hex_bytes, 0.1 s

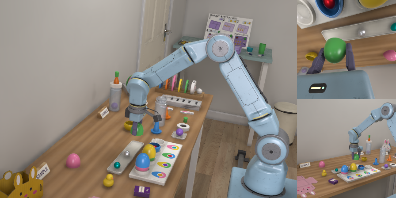R 13 657 1408, 0 100 1, -29 1 -96, 51. Base. Camera 750, 3 34 94, 99 -10 0

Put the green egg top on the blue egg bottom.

8E881B7F58008008004A3800800800
